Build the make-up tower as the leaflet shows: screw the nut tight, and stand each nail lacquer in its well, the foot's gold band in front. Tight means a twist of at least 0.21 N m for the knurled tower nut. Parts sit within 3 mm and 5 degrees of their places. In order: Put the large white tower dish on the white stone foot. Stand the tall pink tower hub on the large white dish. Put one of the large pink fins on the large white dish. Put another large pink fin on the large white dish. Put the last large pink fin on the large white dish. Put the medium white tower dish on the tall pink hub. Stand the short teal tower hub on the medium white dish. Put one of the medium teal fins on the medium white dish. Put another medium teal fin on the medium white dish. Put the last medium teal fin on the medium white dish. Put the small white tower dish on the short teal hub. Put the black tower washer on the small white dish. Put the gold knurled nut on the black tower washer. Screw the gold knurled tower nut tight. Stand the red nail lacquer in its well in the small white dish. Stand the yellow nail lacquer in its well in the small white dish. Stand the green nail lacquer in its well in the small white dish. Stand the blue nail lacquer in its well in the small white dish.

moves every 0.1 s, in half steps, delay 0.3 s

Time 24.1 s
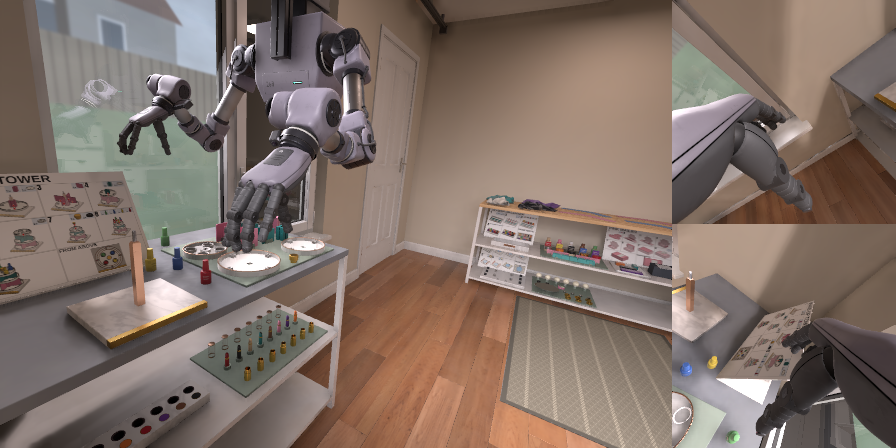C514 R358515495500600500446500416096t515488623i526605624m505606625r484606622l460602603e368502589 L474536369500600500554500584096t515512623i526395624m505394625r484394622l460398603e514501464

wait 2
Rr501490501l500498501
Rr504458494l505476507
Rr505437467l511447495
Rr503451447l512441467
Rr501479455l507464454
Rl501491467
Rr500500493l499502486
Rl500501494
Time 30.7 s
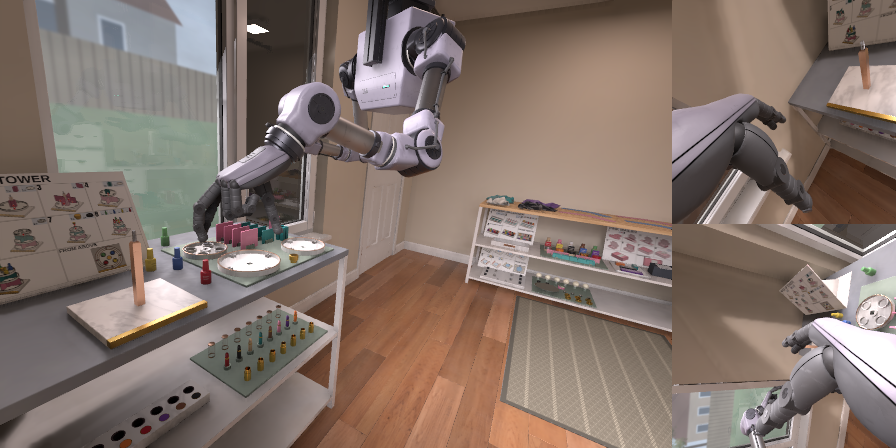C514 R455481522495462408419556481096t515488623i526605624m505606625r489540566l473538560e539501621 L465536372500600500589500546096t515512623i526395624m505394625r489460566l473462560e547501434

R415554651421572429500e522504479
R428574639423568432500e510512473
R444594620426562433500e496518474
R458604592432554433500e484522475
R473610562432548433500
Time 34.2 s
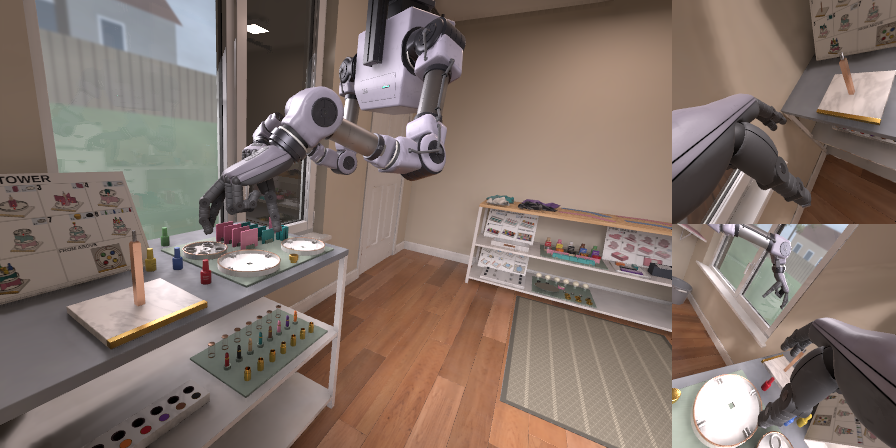C514 R440531504501593463501463407083t515498624i525595626m505596625r489540566l473538560e509516571 L464535381495600498594506532096t515509624i526397625m505397625r489460566l473462559e552505438

Rt500511500i499490500m500489500 L492496585495538514500t500494500i499506500m500505500
Rt500511500i499490500m500489500 L491496583495536514500t500493500i499506500m500507500
Rt500510500i499490500m500489500 L491496583497536512500t500493500i499506500
Rt500510500i499489500m500489500 L491496583497536512500t500494500i499506500m500507500
Rt500509500i499489500m500489500 L491494586497538512500t500494500i499506500m500508500
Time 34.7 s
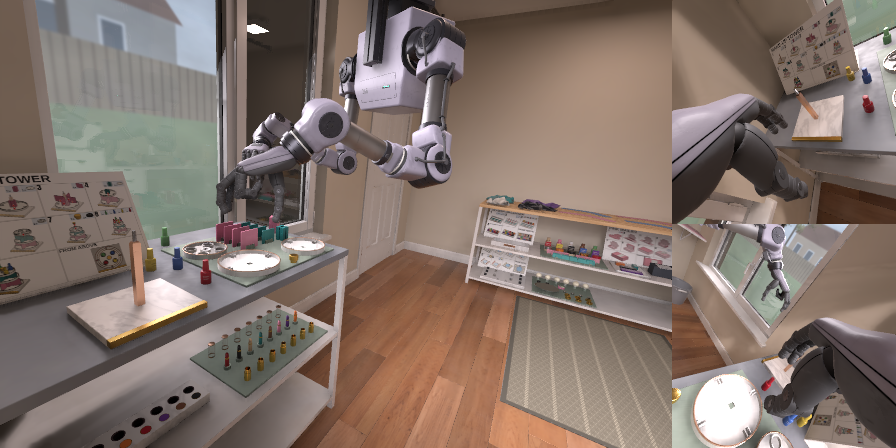C514 R440531504501593463501463407049t515514624i523579626m505579625r489540566l473538560e509516571 L462534403483598497598517500076t515498624i525408625m505406625r489460566l473462560e559510446

Rt500510500i499493500m500495500 L492496585497538512500t500492500i499507500
Rt500509500i499494500m500495500 L491496583497538512500t500495500m500505500
Rt500503500m500496500 L491496583497536512500t500494500i499506500m500506500
Rm500499500 L491496583497536512500i500505500m500509500
Rt500505499i500496499m500497499r500501499l500500499 L491496583497536512500t500494500i499507500m500510500
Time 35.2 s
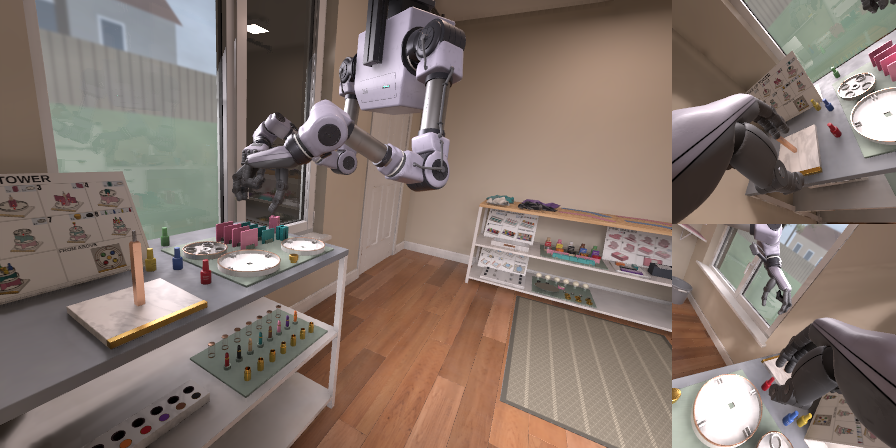C514 R440531504501593463501463407021t515529624i522564626m505566625r489540566l473538560e509516571 L459533425471596500591527468056t515488624i524418625m505416625r489460566l473462560e560513456

Rt500501500i500500499m500499500r500501500l500500499 L491498583497536512500t500492500i499508500m500510500
Rt500501500i500499500m500499500 L491496583497536512500t500490500m500505500
Ri500501500l500500501 L491496583497538512500t500490500i500505500m500505500
L491496576498534511500t500490500i500505500m500505500
Ri500501500 L493496562499528508500t500497500i500505500m500505500
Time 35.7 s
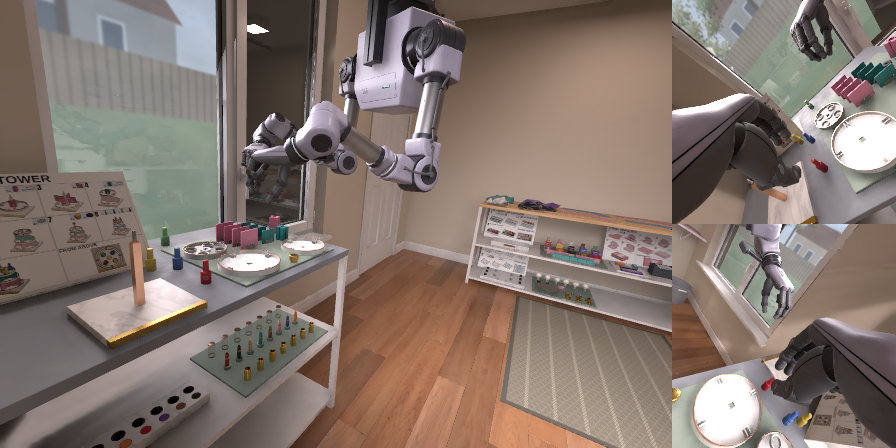C514 R440531504501593463501463407015t515532624i522561625m505562625r489540566l473538559e509516571 L457532446462592506573534440034t515478624i523428625m505430625r489460566l473462560e556515468

L495498544499520506500t500497500i500505500m500505500
Lt500498500i500505500m500504500
L499500506t500494499i500503500m500503499l500500499
L502500499500500500500t500501500i500501500m500501500
Lt500499500i500501500m500501500
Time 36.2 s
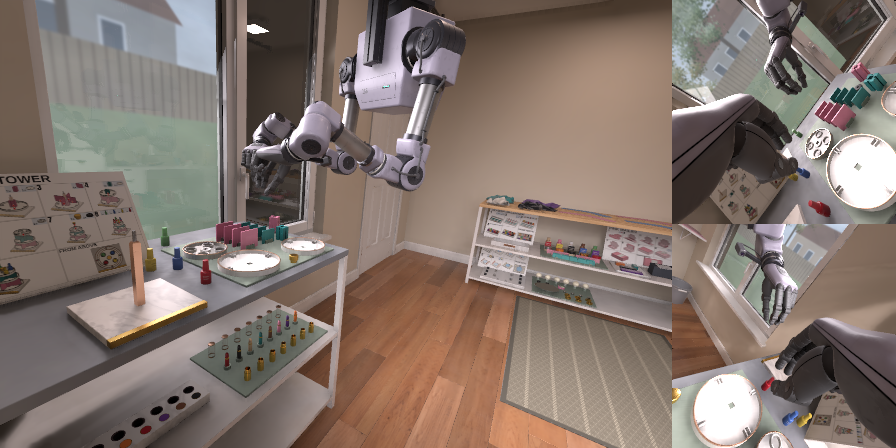C514 R440531504501593463501463407015t515532624i522562625m505562625r489541566l473538560e509516571 L455531461457590513556538426018t515470624i522436625m505437625r489460566l473462560e551515477

Lt500492497i500505498m500505498r500500498l500500499
R500502500 L500502500t500499500i500501500m500501500r500499500l500500501
R500510500e502510499 L500510500t500502501m500498501r500500501l500500501e499508498
R500522500e502522499 L500520500m500497501e499522498
R500532500e502534499 L500532500e499534498
R500542500e500540500 L500542500e500540500
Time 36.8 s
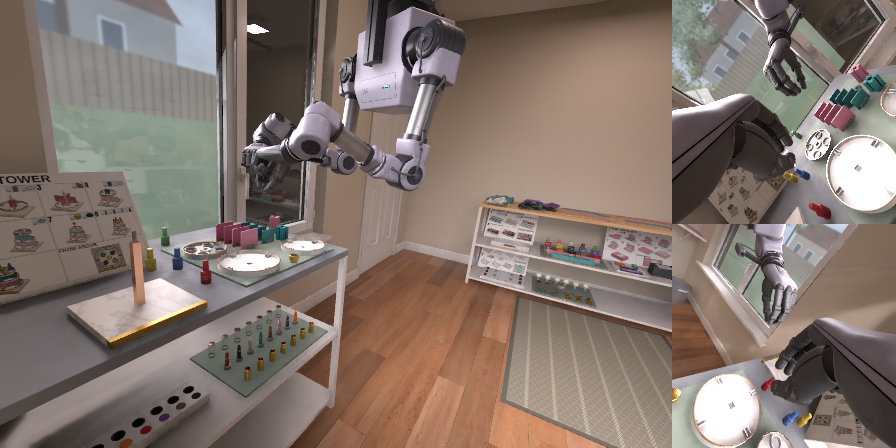C514 R440531504501593463501463407015t515532624i522562625m505562625r489541566l473538560e509516571 L455531461457589513555538426010t515465623i522439625m505440625r489460565l473462559e551516477

R500550500e503542500 L500552500e502542499
R500552500e503544500 L500552500e502544499
R500550500e503544500 L500550500e502544499
R500546500e500544500 L500546500e500544500
R500542500e500544500 L500542500e500544500
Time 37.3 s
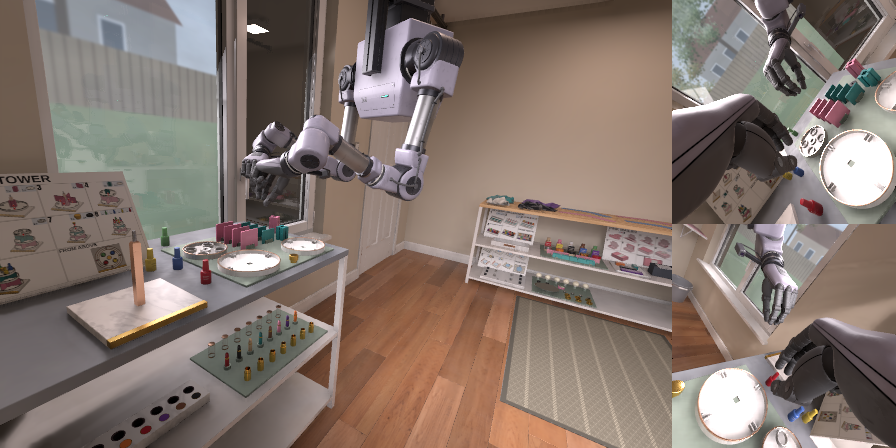C514 R440541504501593463501463407015t515532624i522562625m505562625r489541566l473538560e510526571 L455542461458590514556538426014t515468624i522438625m505438625r489460566l473462560e552526477

R500542500e500544500 L500540500e499544498
R500544500e500544500 L500542500e499544498
R500546500e502544499 L500544500e500544500
R500542500e500544500 L500542500e499544498
R500542500e500544500 L500544500e499544498
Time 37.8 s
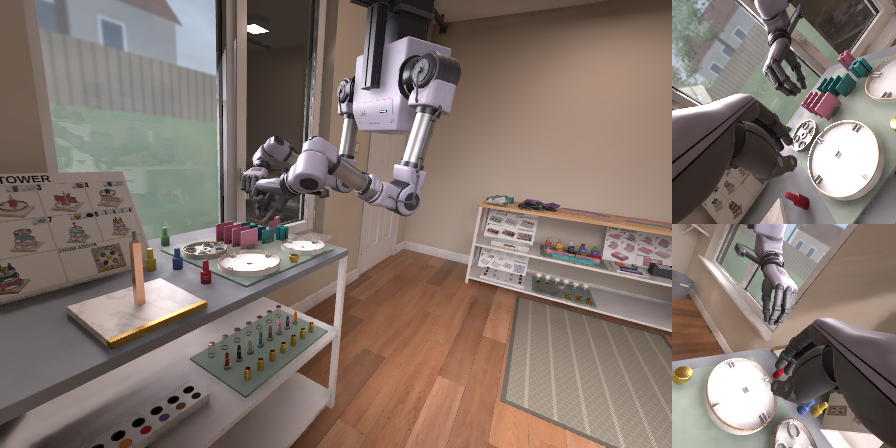C514 R440553504501593463501463407015t515532624i522562625m505562625r489541566l473538560e510538571 L455553461458590514555538426015t515468624i522438625m505438625r489460566l473462560e552537477

R500540500e500542500 L500542500e499542498
R500544500e500542500 L500544500e500542500
R500544500e500542500 L500542500e500542500
R500542500e500542500 L500542500e500542500
R500540500e500542500 L500540500e499542498
